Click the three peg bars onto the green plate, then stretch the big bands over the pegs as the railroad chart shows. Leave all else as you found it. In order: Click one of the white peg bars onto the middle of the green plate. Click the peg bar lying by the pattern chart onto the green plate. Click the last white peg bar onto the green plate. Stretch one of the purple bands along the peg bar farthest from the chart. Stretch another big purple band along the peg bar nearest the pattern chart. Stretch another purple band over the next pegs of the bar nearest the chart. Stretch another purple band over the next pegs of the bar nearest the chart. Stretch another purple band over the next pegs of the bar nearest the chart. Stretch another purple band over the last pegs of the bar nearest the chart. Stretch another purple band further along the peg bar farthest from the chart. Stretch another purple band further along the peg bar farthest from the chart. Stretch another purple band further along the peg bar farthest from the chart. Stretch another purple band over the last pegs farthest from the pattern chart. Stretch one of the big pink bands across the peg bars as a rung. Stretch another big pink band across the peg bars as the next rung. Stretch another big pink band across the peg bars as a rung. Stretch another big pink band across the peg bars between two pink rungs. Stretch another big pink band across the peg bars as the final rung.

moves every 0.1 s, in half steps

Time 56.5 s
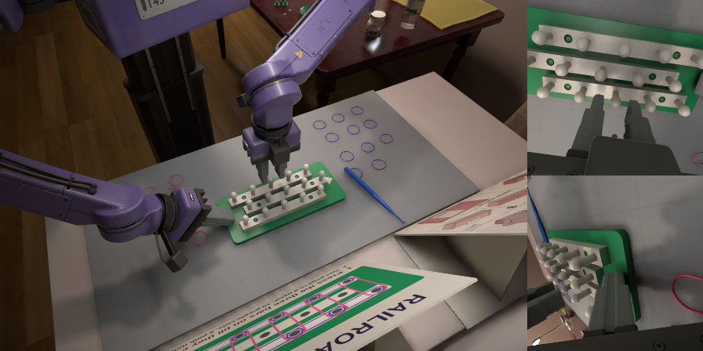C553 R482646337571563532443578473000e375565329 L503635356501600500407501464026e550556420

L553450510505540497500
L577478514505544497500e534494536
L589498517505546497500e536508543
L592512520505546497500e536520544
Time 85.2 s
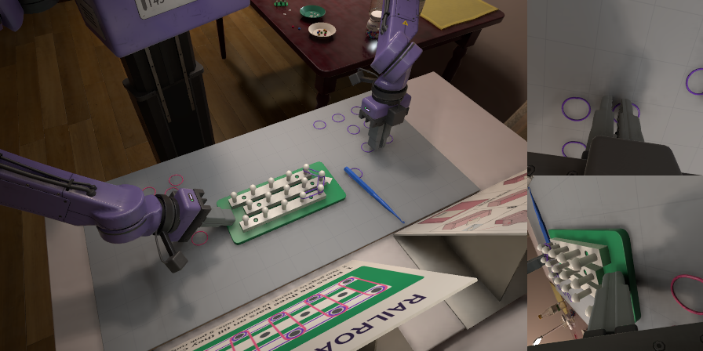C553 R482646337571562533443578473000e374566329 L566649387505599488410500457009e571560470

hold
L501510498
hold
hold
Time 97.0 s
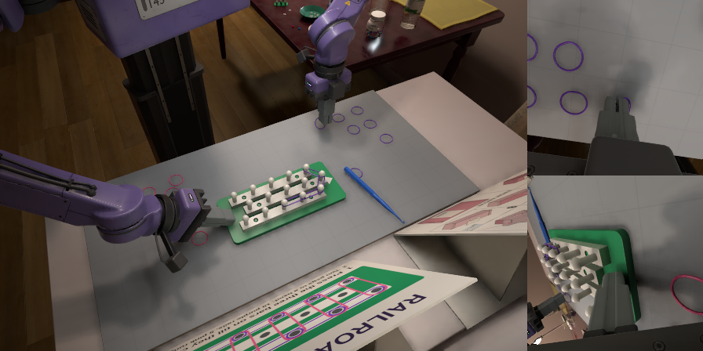C553 R482646337571562533444578473000e374566329 L537645406506599488409500458001e571558480

L459450477
L452442461
L452440438
L450444413e496476396
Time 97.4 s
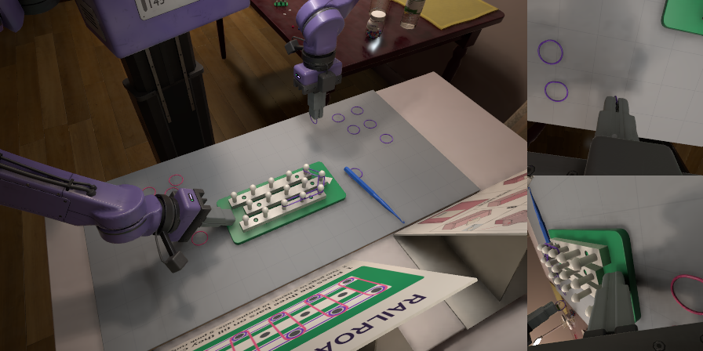C553 R482646337571562533444578473000e374566329 L529636401506599488409500458001e572555472

L449448394
L445458385
L442470380e467482374
L441484377e458496377
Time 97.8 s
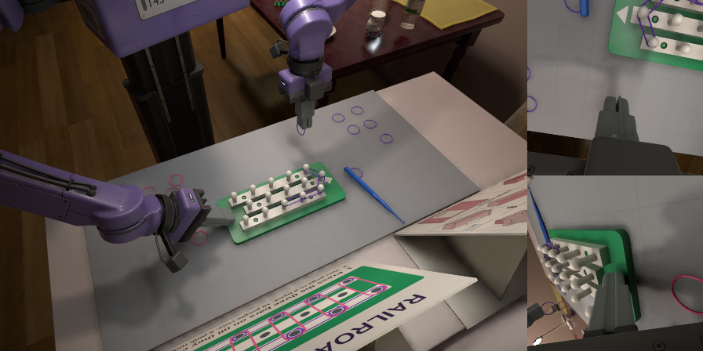C553 R482646337571562533444578473000e374566329 L520628383506599488409501458001e568550451

L442496375e445506378
L440504375e440514387
L440508375e433520394
L440508375
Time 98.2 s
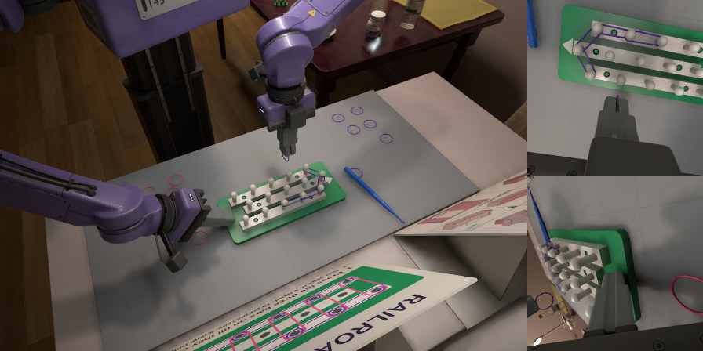C553 R482646337571562533444578473000e374566329 L510628362506599489409501457001e559552431

L442508375
L446508381e413520415
L452508390e415524428
L462508409e427526446
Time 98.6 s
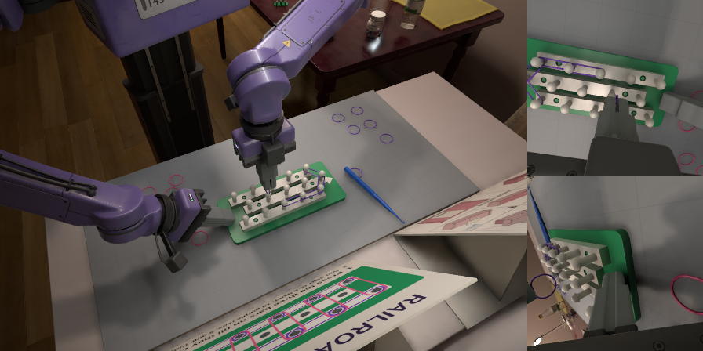C553 R482646337571562533444578474000e374566329 L500629343506599489409501458001e544555415

L471508430
L483506452
L494504474
hold
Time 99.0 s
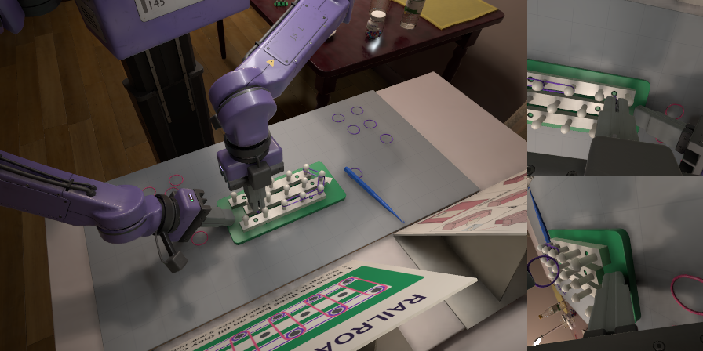C553 R482646337571562533444578474000e374566329 L496629333506599488409500458001e535557410

hold
hold
hold
hold
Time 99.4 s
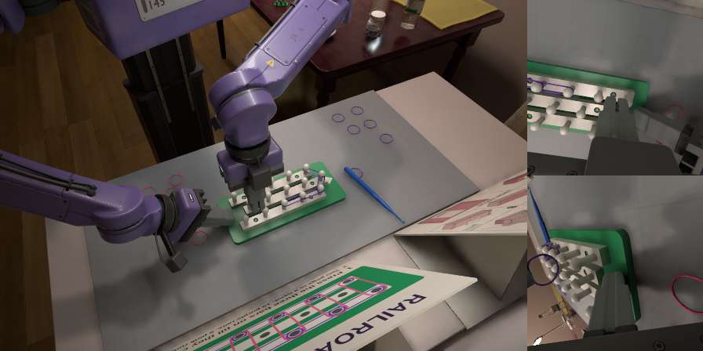C553 R482646337571562533444578474000e374566329 L496629333506599488409500458001e535557410

hold
hold
hold
hold
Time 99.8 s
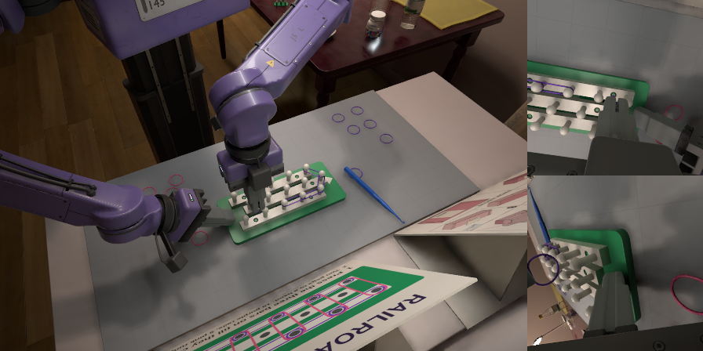C553 R482646337571562533444578474000e374566329 L496629333506599488409500458001e535557410

hold
hold
hold
L503526497
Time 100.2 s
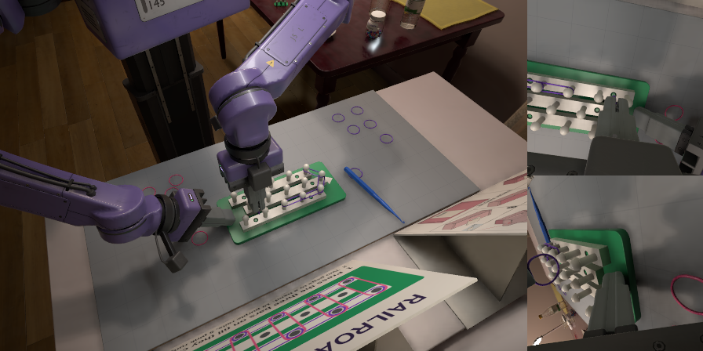C553 R482646337571562533444578474000e374566329 L496629333506599488409500458001e535557410

L505546497
L519550505499502502500
L536534512e528518520
L551518519e539510525
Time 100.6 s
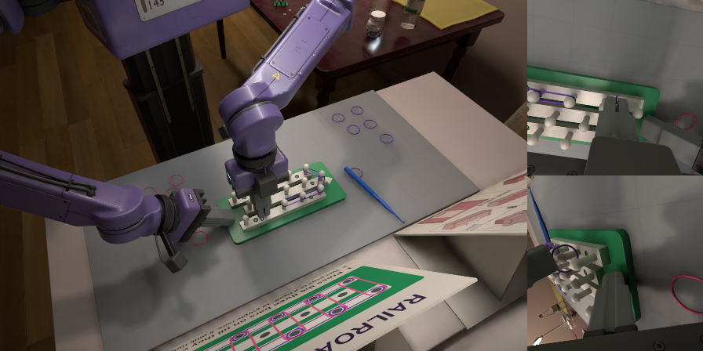C553 R482646337571562533444578474000e374566329 L499636335505599487409500458001e537560411

L552510522500500500500e540502527
L554504522e543498532
L554502524
L557500525
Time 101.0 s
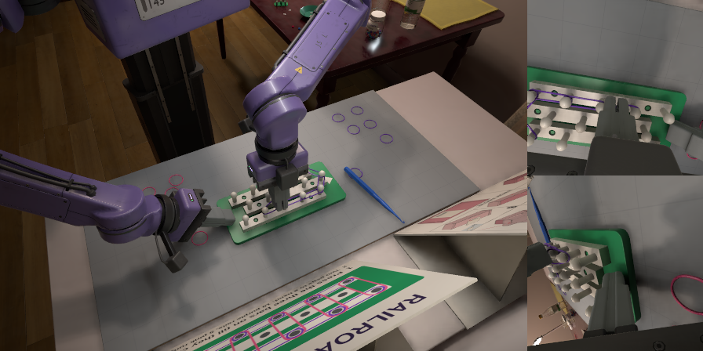C553 R482646337571562533444578474000e374566329 L508637339506599487409500458002e544561416

L558500523
L547504516
L532510511
L514522508
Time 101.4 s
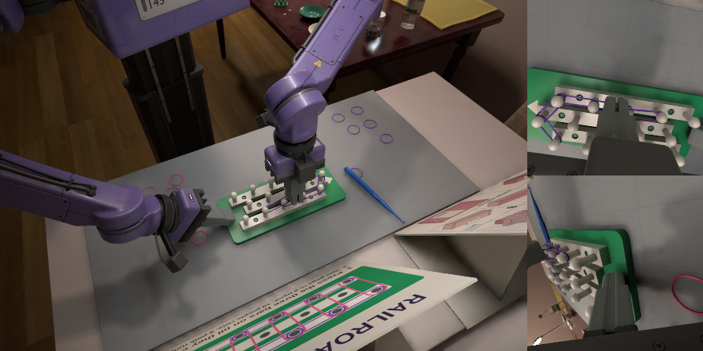C553 R482646337571562533444578474000e374566329 L514637342505599487409499458002e549560420

L507532506e501520504
L506536500
L511530490
L513510483
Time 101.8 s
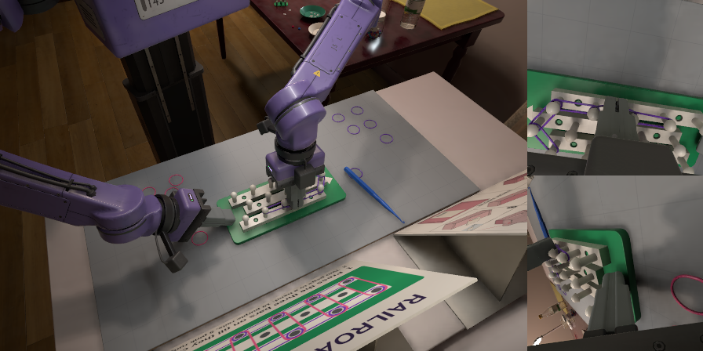C553 R482646337571562533444578474000e374566329 L515642342505599487409499458002e549563420

L512490476
L509488471
L505498466
L492510469
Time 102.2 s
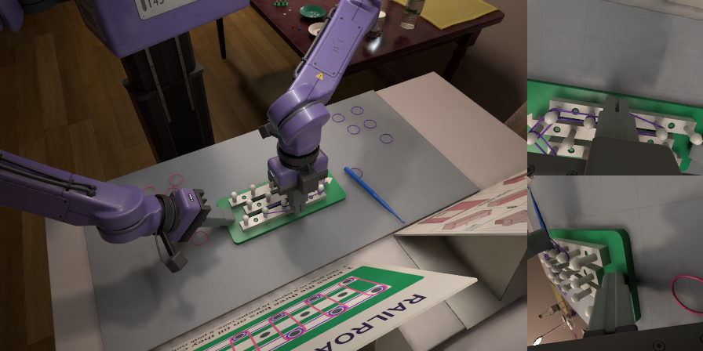C553 R482646337571562533444578473000e374566329 L515641338505599488409499458002e547562418

L480514474
L482510483
L488506489
L498504493
